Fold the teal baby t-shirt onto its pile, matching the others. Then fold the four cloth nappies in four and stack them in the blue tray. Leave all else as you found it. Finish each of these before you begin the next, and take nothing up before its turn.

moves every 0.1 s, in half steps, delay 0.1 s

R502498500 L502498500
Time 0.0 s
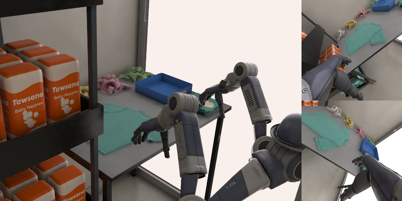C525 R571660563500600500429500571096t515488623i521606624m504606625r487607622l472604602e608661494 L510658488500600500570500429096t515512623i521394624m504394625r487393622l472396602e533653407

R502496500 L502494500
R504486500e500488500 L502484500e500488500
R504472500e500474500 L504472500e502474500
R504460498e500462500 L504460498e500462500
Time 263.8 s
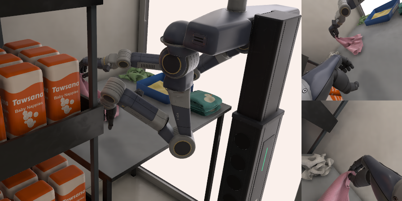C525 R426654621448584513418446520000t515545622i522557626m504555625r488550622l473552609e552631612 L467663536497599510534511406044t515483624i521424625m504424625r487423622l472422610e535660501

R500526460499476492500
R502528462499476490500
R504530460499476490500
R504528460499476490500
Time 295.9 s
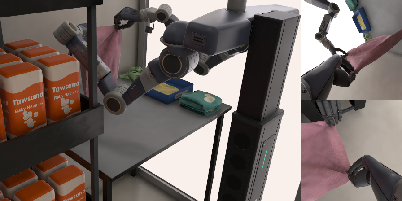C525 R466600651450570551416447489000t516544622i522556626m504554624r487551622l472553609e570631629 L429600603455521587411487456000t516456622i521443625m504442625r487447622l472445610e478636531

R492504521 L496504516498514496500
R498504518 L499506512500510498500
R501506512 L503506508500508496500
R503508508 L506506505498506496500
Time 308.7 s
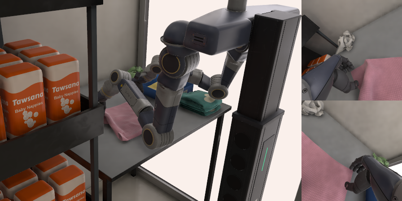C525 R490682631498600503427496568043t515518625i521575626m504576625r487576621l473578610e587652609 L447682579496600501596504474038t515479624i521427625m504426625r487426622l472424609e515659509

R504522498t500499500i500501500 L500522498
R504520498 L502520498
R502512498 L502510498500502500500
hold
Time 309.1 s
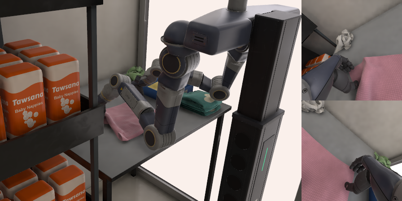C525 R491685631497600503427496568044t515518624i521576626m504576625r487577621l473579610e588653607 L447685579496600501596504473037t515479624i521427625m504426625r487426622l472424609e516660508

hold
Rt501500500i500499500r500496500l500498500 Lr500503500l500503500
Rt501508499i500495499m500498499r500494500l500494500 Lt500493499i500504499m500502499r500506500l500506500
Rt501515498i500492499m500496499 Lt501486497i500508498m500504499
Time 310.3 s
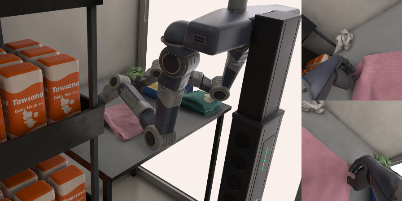C525 R490686631497600503427496568015t516536622i521564624m504567624r487564621l472566610e588654607 L447686579496600501596504472010t516462622i521439623m504435624r487438622l472436609e516660508

Rt499492502i500503501m500501501r500503500l500503500 Lt499507502i500496501m500499501r500498500l500498500
Rt499490502i500504501m500503501r500506500l500506500 Lt499510502i500495501m500498501r500494500l500494500
Rt499489502i500504501r500507500l500506500 Lt499510502i500495501r500493500l500494500
Rt499489502i500504500m500503500r500504500 Lt500510502i500496501m500498501
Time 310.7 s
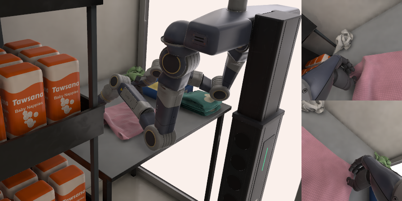C525 R490686631497600503427496568021t515532623i521567625m504568625r487568621l472570610e588653607 L447686579496600501596505472017t515466623i521435624m504434625r487435622l472433609e516660508

Rt499489502 Lt500510502i500497501m500498501
Rt500489502 Lt500510502
Rt500489501 L504508498t500510502i500498501
Rt500501500i500499500m500499500r500495500l500496500 Lt501501501i500502500m500501500r500506500l500506500
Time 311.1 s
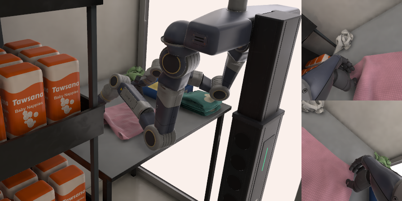C525 R490685631497600503427496568030t515526624i521570625m504571625r487570621l472572610e588653608 L447685579496600501596504472024t515471624i521432626m504432626r487432622l472431609e516660508

Rt501512498i500494499m500497499 Lt501492499i500506499m500504499
Rt500501500i500499500m499500500 Lt502484496i500510497m500506498
Rt501508498i500496499m500497499r500498500l500498499 Lt502485495i500509497m500505498r500503500
Rt501513496i500492498m500495499r500498500l500497500 Lt502487496i500507498m500505499r500503500l501502500
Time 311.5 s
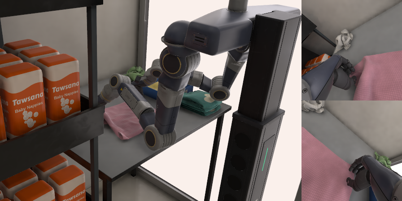C525 R491686630497600503427496568022t515531623i521567625m504569625r487565621l472568610e588653607 L447686579496600501596504472008t516461622i521439624m504437624r487438622l472436609e516660508

Rt502517495i499490498m500494499l500498500 Lt501494498
Rm500495499 Lt500495499
Rt501508498i500495499m500496500r500497500l500497500 Lt501493498i500505499m500503499r500502500l500502500
Ri500495499m500496500r500496500l500496500 Lt501494498
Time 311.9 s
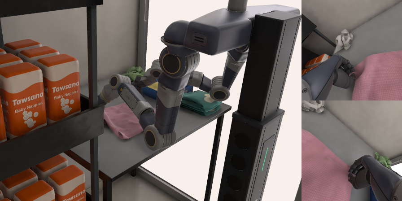C525 R490686631497600503427496568001t517545619i520559623m504563623r487564621l472566609e588653607 L447686579496600501596504472002t516457620i521441623m504439624r487440622l473438609e516660508

Rt501506498i500494499 Lt501493498m501504500r500502500l500502500
Rt500507498i500493499m500497500r500497500l500497500 Lt501492497i499506498m501504499r500502500l500502500
Ri500493498m500497499r500498500
Rt501509497i500492498m500496499r500497500l500497500 Li499507498r500502500
Rm500496499 Ll500501500
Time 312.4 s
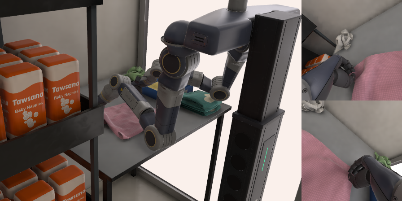C525 R491686631497600503427496568000t517545620i521559624m504560624r487559621l472561609e588653607 L447686579496600501596505472000t516456621i521442624m505441624r487443622l473441609e516660508

Ri499491497r500498500l500498500
Rt500510496m501496499r500498500l500498500 Lt501491497m500503499
hold
Ri500490497m500496499 Li500507498m500504499
Rt501511496 Li500508498l500501500
Lr500501500
Rt501512495m501495498r500499500l500499500 Lt501490496
Ri499489496 Li500508497m500504499l500501500
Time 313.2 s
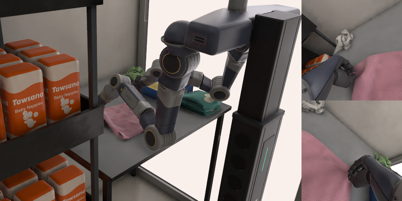C525 R491686631497600503427496568000t517545621i521559625m504558624r487555621l472557609e588653607 L447686579496600501596505472000t516456621i521442625m504442624r487445622l472443609e516660508

hold
Rr500499500 Lr500501500
R502492498500500500500 L498496498500504500500i499508497m500504498
R502470498504500504500 L494476497502512504500
R502448500507500507500 L488456499503518508500t501489496
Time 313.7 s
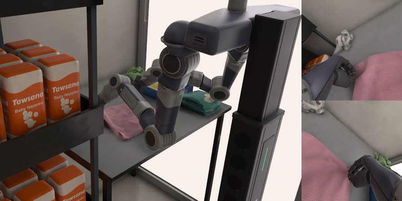C525 R491684630497600503427495568000t517545621i520559625m505558624r487554621l472556609e588654607 L447685579495600501595505470000t516456621i521442624m504442625r487446622l472444609e516660508

R502442498507500507500 L488448499503518508500
R502442498507500507500l500499500 L490446497503518508500
R500444500507500507500 L490448499503516508500i500509497l500501500
R500444500507500509500e494492516 L488448501505514509500m500505498
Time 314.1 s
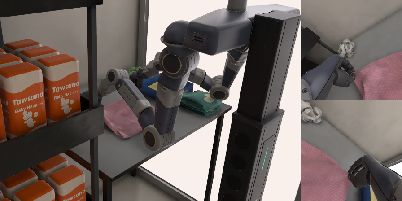C525 R490672631491599509428487568000t517545621i520559625m505557624r487554621l472556609e588653608 L444674579489599505590512458000t516456622i521442625m504442624r487446622l472444609e516660508

R498444500507500509500 L488448501505514509500
R498444500507500507500 L490448501505514509500
R496444500507498507500 L490446501505514509500r500501500e476494502
R494446501507498507500 L490444501505514509500
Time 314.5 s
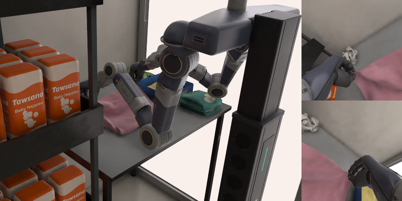C525 R489660631485598514429479567000t517545621i520559625m505557624r487554621l472555609e586652611 L441663579484598510584519449000t516456622i521442625m504442625r487446622l472445609e513659509

R494446501507500507500 L490446501505512509500
R494444501507500507500 L490446503507512509500
R496444504505500509500 L490444503507512509500
R496446504505500509500 L490444503507510509500
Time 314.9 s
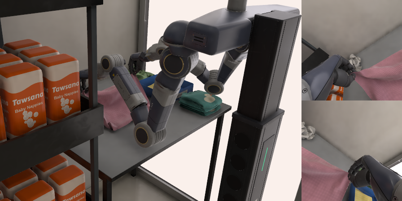C525 R487648632480596519429472565000t517545621i520559625m505557624r487554621l472555609e583649614 L438651580478596516577527442000t516456622i521442625m504442625r487447622l472445609e508658510

R496446504507500507500 L491446505507508507500
R494446503507500507500e482480522 L491444507507508507500
R493446505507500509500e484478523 L491444507507510509500
R495448508507500509500 L493444507507508509500
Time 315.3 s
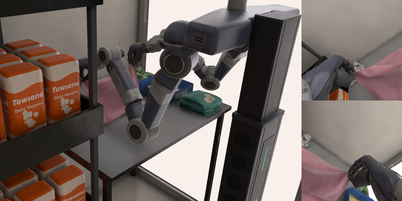C525 R486636633474594524431465564000t517545621i520559625m505557624r487554621l472555609e579645618 L435638582474594523571534439000t516456622i521442625m504442625r487447622l472445609e501656512

R495446508507500507500 L493444509507508509500
R493446509507498507500 L491444509507508507500
R491448509507498509500 L489446509507508507500
R491448509507498509500 L491444509509506509500
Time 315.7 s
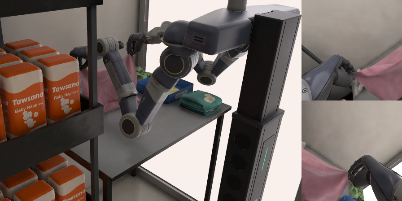C525 R484624636469591529433458561000t517545621i520559625m505557624r487554621l472555609e575641622 L433626584470591529565542436000t516456622i521442625m504443625r487447622l472445609e494652515

R491448509509498509500 L491444511509506509500
R491448511507498509500 L491442511509506507500
R491448513507498509500e486472521 L489444511509506507500
R489448513507498509500 L489444511509506509500
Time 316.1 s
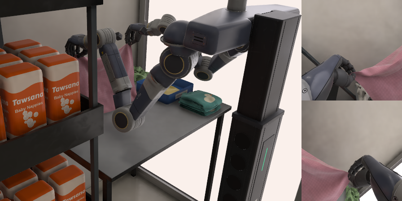C525 R481613638463587533435450558000t517545621i520559625m505557624r487554621l472555609e571636625 L430614587467587537559550436000t516456622i521442625m504443625r487447622l472445609e488648518

R489448513507498509500 L489444511509504509500
R493460509505498507500 L493456509507502507500
R500480504 L498478504
hold
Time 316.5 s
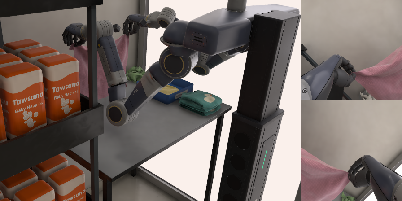C525 R478604641458583536437445554000t517545621i520559625m505557624r487554621l472555609e569631628 L427604590463583542555556438000t516456622i521442625m504443625r487447622l472445609e482643520

hold
hold
hold
hold
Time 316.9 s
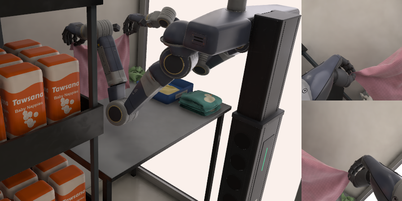C525 R478604641458583536437444554000t517545621i520559625m505557624r487554621l472555609e569631628 L427604590463583542555556438000t516456622i521442625m504443625r487447622l472445609e482643521

L504498498
hold
hold
hold
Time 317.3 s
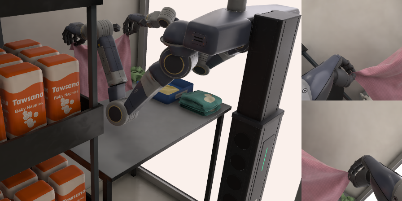C525 R478604641458583536437444554000t517545621i520559625m505557624r487554621l472555609e569631628 L427604590463583542555556438000t516456622i521442625m504443625r487447622l472445609e482643521

hold
hold
hold
hold
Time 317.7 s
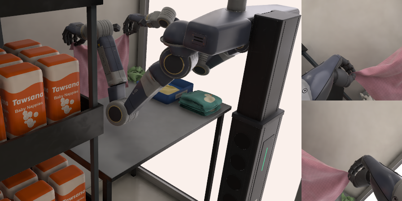C525 R478604641458583536437444554000t517545621i520559625m505557624r487554621l472555609e569631628 L427604590463583542555556438000t516456622i521442625m504443625r487447622l472445609e482643521

hold
hold
hold
hold
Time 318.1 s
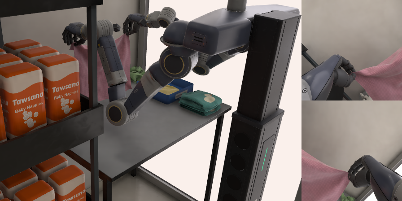C525 R478604641458583536437444554000t517545621i520559625m505557624r487554621l472555609e569631628 L427604590463583542555556438000t516456622i521442625m504443625r487447622l472445609e482643521

hold
hold
hold
hold
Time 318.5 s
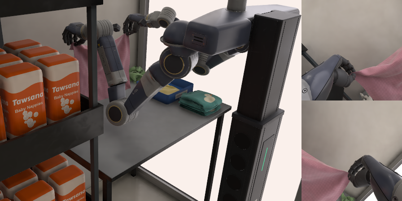C525 R478604641458583536437444554000t517545621i520559625m505557624r487554621l472555609e569631628 L427604590463583542555556438000t516456622i521442625m504443625r487447622l472445609e482643521

hold
hold
hold
hold
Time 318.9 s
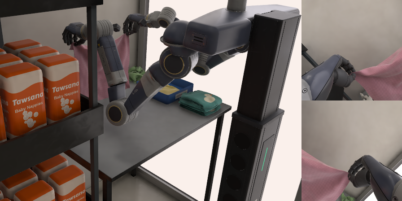C525 R478604641458583536437444554000t517545621i520559625m505557624r487554621l472555609e569631628 L427604590463583542555556438000t516456622i521442625m504443625r487447622l472445609e482643521

hold
hold
hold
hold
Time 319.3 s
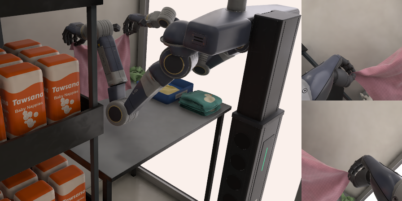C525 R478604641458583536437444554000t517545621i520559625m505557624r487554621l472555609e569631628 L427604590463583542555556438000t516456622i521442625m504443625r487447622l472445609e482643521

hold
hold
hold
hold
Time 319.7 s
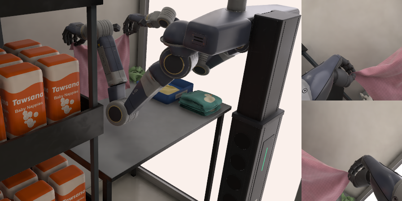C525 R478604641458583536437444554000t517545621i520559625m505557624r487554621l472555609e569631628 L427604590463583542555556438000t516456622i521442625m504443625r487447622l472445609e482643521

hold
hold
hold
hold
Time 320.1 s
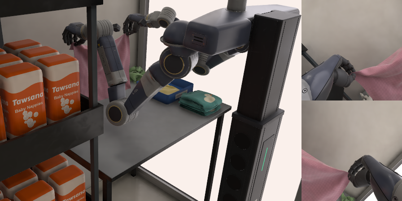C525 R478604641458583536437444554000t517545621i520559625m505557624r487554621l472555609e569631628 L427604590463583542555556438000t516456622i521442625m504443625r487447622l472445609e482643521

hold
hold
hold
hold
hold
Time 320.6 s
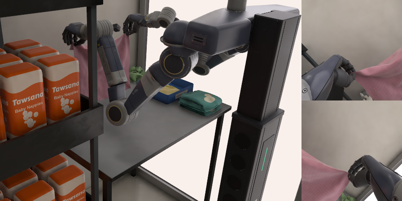C525 R478604641458583536437444554000t517545621i520559625m505557624r487554621l472555609e569631628 L427604590463583542555556438000t516456622i521442625m504443625r487447622l472445609e482643521

hold
hold
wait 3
R486502521500498500500 L482502518500504500500
R470506541500496500500 L462506534500506500500
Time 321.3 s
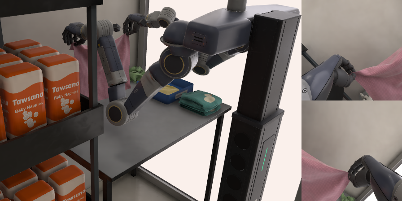C525 R478604641458583536437444554000t517545621i520559625m505557624r487554621l472555609e569631628 L427604590463583542555556438000t516456622i521442625m504443625r487447622l472445609e482643521

R472510539500496500500 L463510531500504500500
R486514525500496500500 L478514518500504500500
R502518504 L498518500500502500500
R515524487500500500500 L514524485498500500500
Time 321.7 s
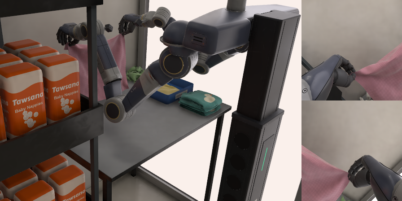C525 R472606648457584535435445553000t517545621i520559625m505557624r487554621l472555609e569630629 L420606596465583543553555435000t516456622i521442625m504443624r487447622l472445609e480641522

R526530476498500498500 L526530476496500498500
R531534471496500496500 L531534473496500498500
R529536471497500494500e521522490 L529534471494500497500
R529532471496500496500 L529532471494500495500
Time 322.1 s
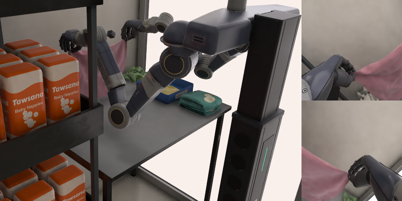C525 R477613644459585534434447553000t517545621i520559625m505557624r487554621l472555609e573636626 L424613592466584541553553434000t516456622i521442625m504443624r487447622l472445609e485646519

R529528471496500496500 L529528471496500496500
R529526471496500496500 L529526471496500496500
R529526471496500496500 L529524471494500495500
R531524471496500496500 L531524471
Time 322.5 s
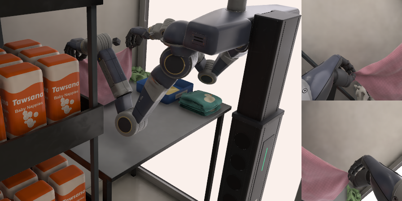C525 R483620638462587531432450555000t517545621i520559625m505557624r487554621l472555609e577641623 L430620585469587539555550433000t516456622i521442625m504443624r487447622l472445609e491651515

R531524471496500496500 L531524471496500498500
R531522469496500496500 L531522471494500497500
R531522469496500496500 L529522469494500495500
R529522471496500496500 L529524469496500496500
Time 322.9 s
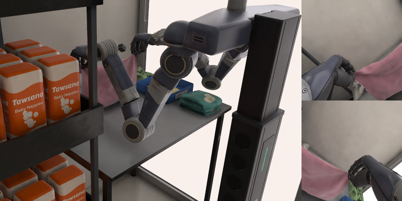C525 R489625631464589529431454556000t517545621i520559625m505557624r487554621l472555609e581646619 L437625579470589536556546431000t516456622i521442625m504443624r487447622l472445609e498655511

R529524471496500496500e517514486 L531522471496500498500
R529524471496500496500 L531522471496500498500
R529524473496500496500 L529524471494500495500
R529526473496500496500 L527526472494500495500
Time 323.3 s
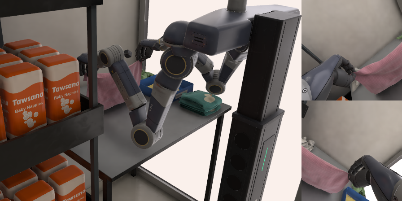C525 R496631625467590527430457557000t517545621i520559625m505557624r487554621l472555609e585650614 L443631572473590533557543430000t516456622i521442625m504443624r487447622l472445609e506658508

R527528471497500494500 L527526474496500496500
R527526472497500494500 L527528474496500496500
R527526472496500496500 L527528472494500497500
R527528474494500495500 L527528472494500497500
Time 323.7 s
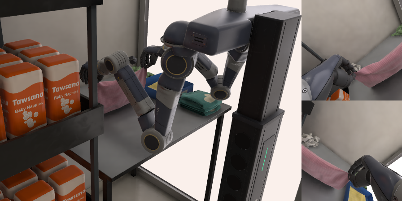C525 R502637619470592524428462558000t517545621i520559625m505557624r487554621l472555609e590654608 L449637567476592530559539429000t516456622i521442625m504443624r487447622l472445609e515660505

R527530474494500495500 L527528474494502495500
R527530474497500494500m500496499 L526528476494502495500
R527530474497500494500 L525530474494500495500
R524530476496500496500 L525530474494500495500
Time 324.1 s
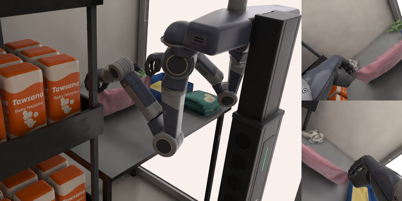C525 R507643613474594521427466559000t517545621i520559625m505557624r487554621l472555609e596658599 L455643561478594527559534427000t516456622i521442625m504443624r487447622l472445609e525661503

R524532476496500496500t500512495i500488496m500496498 L525530474494500495500
R525532474496500496500 L524532476494500495500
R525532474496500496500 L524532476494500495500
R524532476495500493500t500513495r500499500 L524532476494500497500
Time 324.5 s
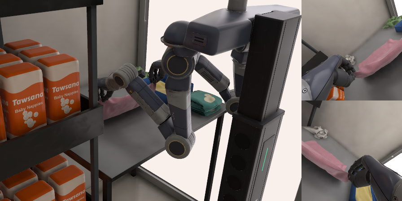C525 R513650608477596519426471560000t517545621i521559625m504556624r487554621l472555609e603661585 L460650556482596523560529426000t516456622i521442625m504443624r487447622l472445609e536660501

R524532476495500493500l500499500e527492406 L524532476494500497500
R522530480496500496500m500496499e526486404 L522530478494500495500
R514518485t500513494i499487496 L513518487
Rr500499500 L505506494
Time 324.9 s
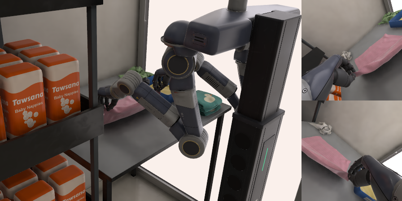C525 R518657603481597515425476561000t517546622i521559625m504556624r487553621l472555609e609659565 L465658551484597519561524425000t516456622i521442625m504443624r487447622l472445609e546658499

Rm500495498
Rt500514493i500486495r500499500l500499500
R502500500
Rr500499500
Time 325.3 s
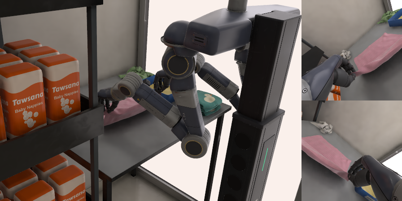C525 R518658603481597515424476561000t517545622i521558626m504554624r487552621l472554609e610659562 L466658550485597519561524425000t516456622i521442625m504443624r487447622l472445609e547658499

hold
R498498504 L500498504502498500500
R491496513502504502500 L492496515504496502500
R484494523504506504500 L487494527504494504500
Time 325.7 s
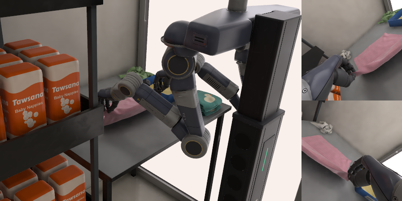C525 R518658603481597515424476561000t517545622i522558626m504553624r487551621l472554609e610659563 L466658550485597519562524425000t516456622i521442625m504443624r487447622l472445609e547658499

R480494524505506507500 L485494529506494505500
R480496524505506507500 L483494526505494507500
R480498522505506507500 L483496526505494507500
R480496522505504507500 L484498525506496505500
